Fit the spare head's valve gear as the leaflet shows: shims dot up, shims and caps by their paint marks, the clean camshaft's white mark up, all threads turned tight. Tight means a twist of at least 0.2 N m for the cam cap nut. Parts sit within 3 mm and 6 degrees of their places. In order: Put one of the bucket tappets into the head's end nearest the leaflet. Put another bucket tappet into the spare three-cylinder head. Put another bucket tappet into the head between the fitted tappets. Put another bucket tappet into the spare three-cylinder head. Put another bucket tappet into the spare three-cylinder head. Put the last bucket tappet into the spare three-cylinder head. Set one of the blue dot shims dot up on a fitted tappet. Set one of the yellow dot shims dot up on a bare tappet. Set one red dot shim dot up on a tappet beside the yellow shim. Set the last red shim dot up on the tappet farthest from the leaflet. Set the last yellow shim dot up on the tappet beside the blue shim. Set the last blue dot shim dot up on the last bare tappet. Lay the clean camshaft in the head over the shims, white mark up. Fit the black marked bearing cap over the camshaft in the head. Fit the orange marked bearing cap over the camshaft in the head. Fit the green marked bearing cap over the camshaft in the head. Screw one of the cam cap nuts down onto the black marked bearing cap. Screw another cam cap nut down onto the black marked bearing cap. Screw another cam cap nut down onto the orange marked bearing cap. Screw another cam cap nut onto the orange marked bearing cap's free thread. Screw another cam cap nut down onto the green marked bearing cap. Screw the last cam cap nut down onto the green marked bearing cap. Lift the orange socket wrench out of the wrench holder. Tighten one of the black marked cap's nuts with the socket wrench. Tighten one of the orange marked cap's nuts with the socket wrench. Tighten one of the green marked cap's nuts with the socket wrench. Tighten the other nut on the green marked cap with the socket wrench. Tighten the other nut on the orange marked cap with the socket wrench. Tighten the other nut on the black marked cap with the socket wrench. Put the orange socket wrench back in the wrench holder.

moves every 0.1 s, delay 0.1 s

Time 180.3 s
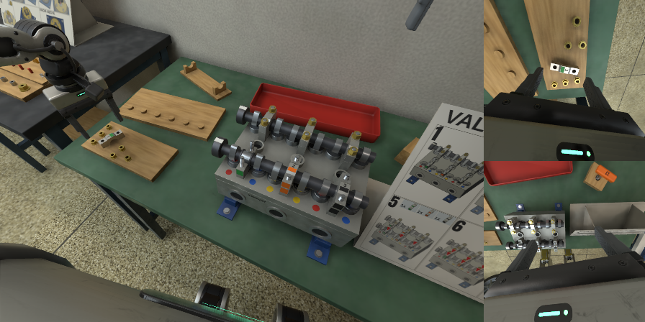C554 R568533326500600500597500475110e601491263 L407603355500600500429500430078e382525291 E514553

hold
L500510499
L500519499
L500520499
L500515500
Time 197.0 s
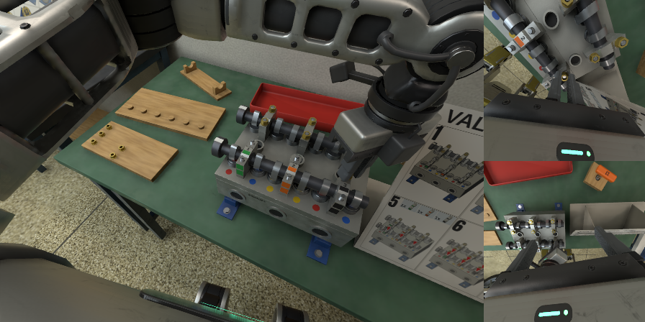C554 R568532326500600500597500475110e601491263 L542578301500600500598500519012e472520319 E514553

L500500501500559500500
L500500501500559500500
L500500501500559500500
L501500501500559500500
L501500501500559500500
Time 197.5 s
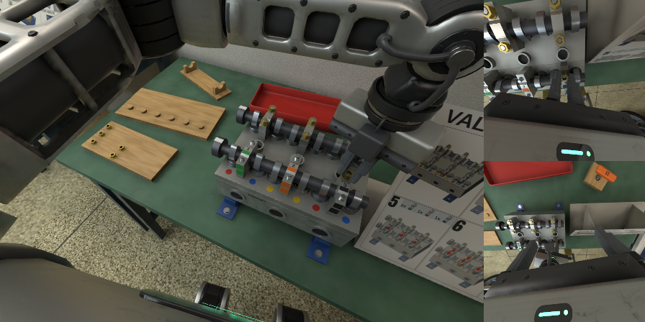C554 R568532326500600500597500475110e601491263 L542578301500600499561500421012e472523319 E514553

L501500501500555499500
L501500501500535499500
L501500500501514500510
L501500500501503500507
L500500500
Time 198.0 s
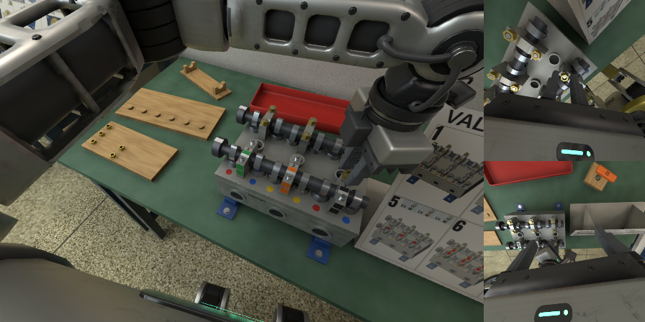C554 R568532326500600500597500475110e601491263 L542578301499600500501500400022e472524319 E514553

hold
L500500500500495500500
L500500500500475500500
L500500500500454500500e498494500
L500500500500444500500
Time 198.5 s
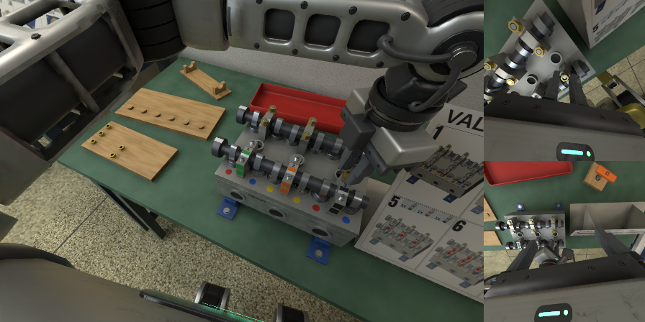C554 R567532326500600500597500475110e601491263 L542578301500600500526500403019e472524319 E514553

L500500500500442500500
L501500499499441499500
L500500500500441499500
L500500500500441500500
L500500500500441500500
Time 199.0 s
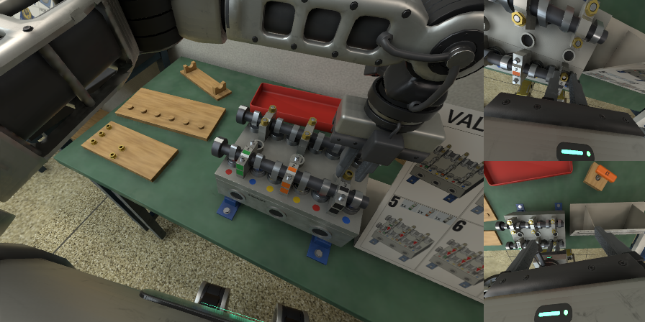C554 R568532326500600500597500475110e601491263 L542578301500600500597500477019e472521319 E514553

L500500500500441500500
L500500500500441500500
L500500500500442500500
L500500500500442500500
L500500500500441500500e501491498
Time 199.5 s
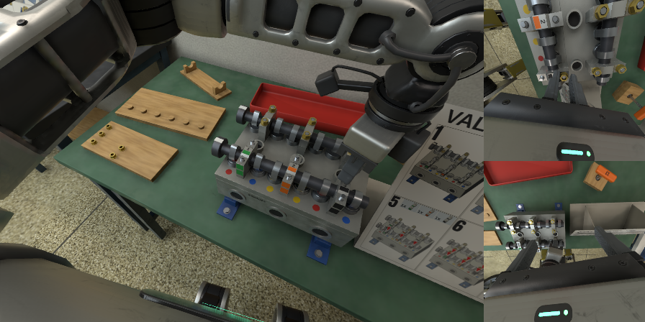C554 R567532326500600500597500475110e601491263 L542578301500600500565500576019e472519318 E514553

L500500500500441499500
L500499500500441499500
L500500500500441500500
L500500500500441500500
L500500500500442500500
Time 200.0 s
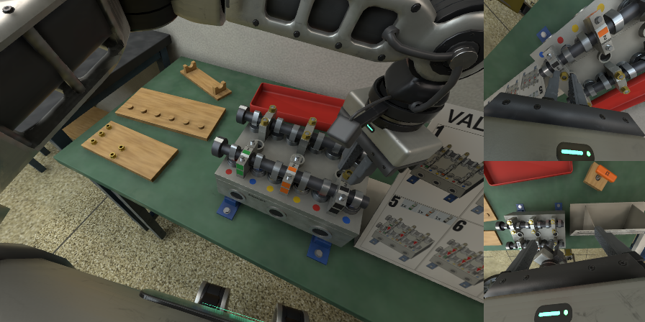C554 R568532326500600500597500475110e601491263 L542578301500600500462500593019e472515317 E514553

L500500500500442500500
L500500500500441500500
L500500500500441500500
L500500500500441500500
L500500500500441500500
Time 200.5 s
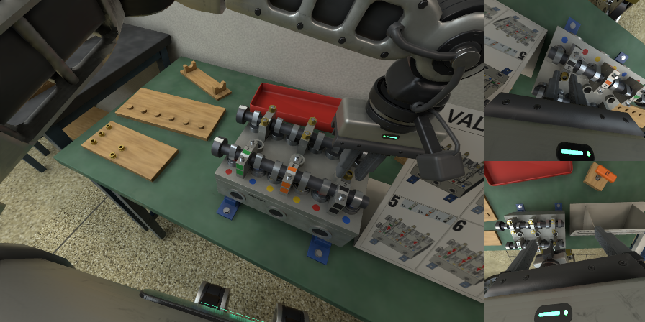C554 R567532326500600500597500475110e601491263 L542578301499600500400499510019e473511316 E514553

L500499500500445500500e501488496
L500500500500466500500
L500500500500488500500
hold
hold
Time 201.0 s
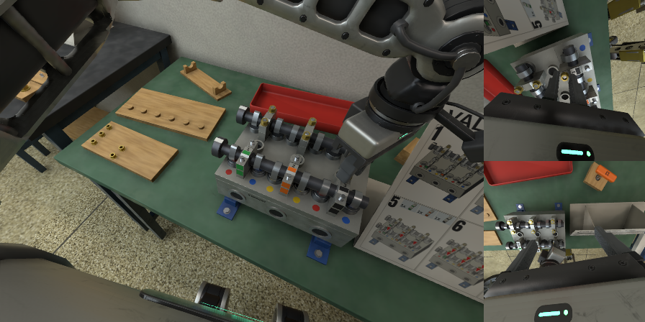C554 R567533326500600500597500475110e601491263 L542578301499600500414499449019e473507315 E514553

L500500500500500500489
hold
hold
hold
L500500500500504500500
L500500500500524500500
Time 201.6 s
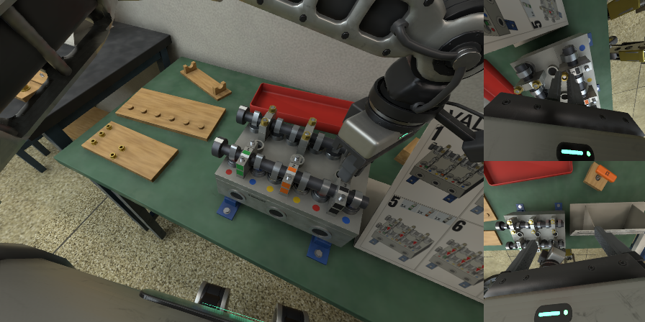C554 R568532326500600500597500475110e601491263 L542578301499600500414499449012e473507315 E514553

L500500500500546500500
L500500500500557500500
L500500500500559500500
L500500500500559500500
L500500500500558500500
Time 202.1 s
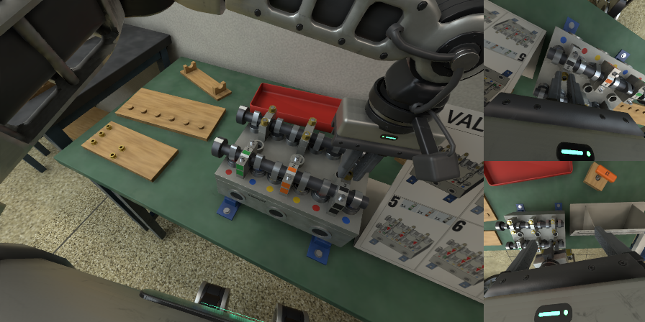C554 R568532326500600500597500475110e601491263 L542578301500600501406499535012e473511316 E514553

L500500500500558500500
L500500500500559500500
L500500500500559500500
L500500500500559500500
L500500500500559500500
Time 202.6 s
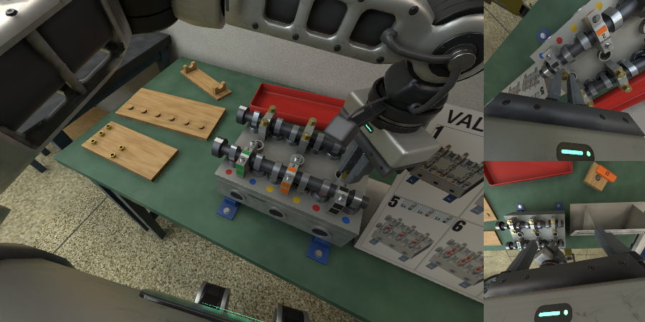C554 R568532326500600500597500475110e601491263 L542578301500600501487500599012e472515318 E514553

L500500500500559500500
L500500500500558500500
L500500500500558500500
L500500501500559500500
L500500501500559500500
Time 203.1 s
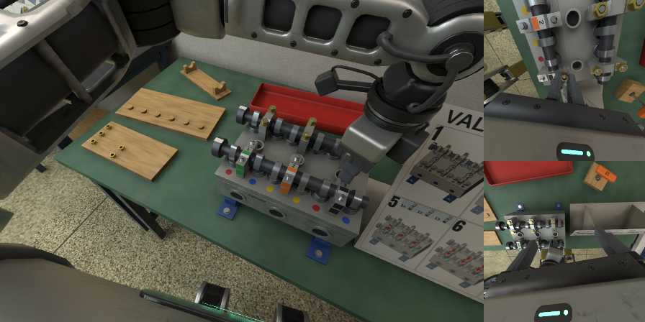C554 R567532326500600500597500475110e601491263 L542578301501600500582500557012e472519318 E514553

L500500501500559500500
L500500501501559500500
L500500500501559500500
L500500501500558500500
L500500500500558500500
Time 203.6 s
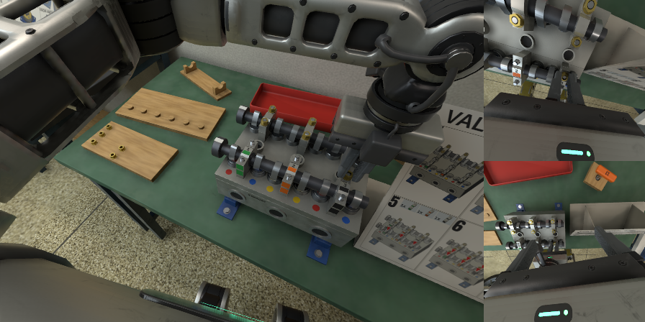C554 R568532326500600500597500475110e601491263 L542578301500600500588500453012e472522319 E514553

L500500501501559500500
L500500500501559500500
L500500500500555500500
L500500500500535500500
L500500500500513500510
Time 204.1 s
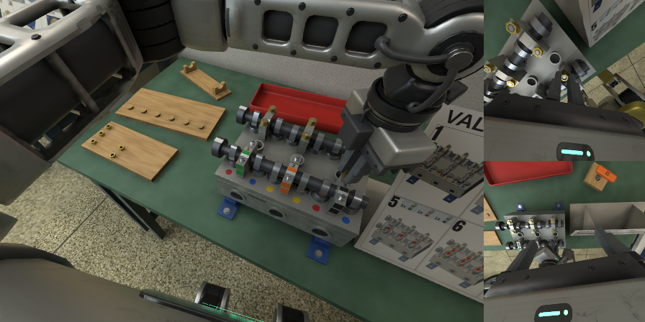C554 R568532326500600500597500475110e601491263 L542578301500600499506499400012e472524319 E514553

L500500500500502500507
hold
hold
L500500500500496500500
L500500500500476500500
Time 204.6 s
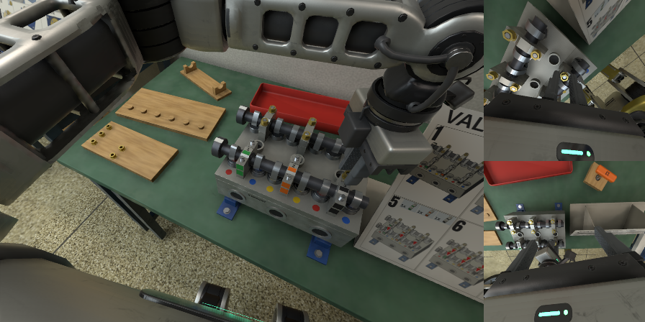C554 R568532326500600500597500475110e601491263 L542578301500600499502499400019e472524319 E514553

L500500500500454500500
L500500500500443500500
L500500500500441500500e501493499
L500500500500441500500
L501500500500442500500
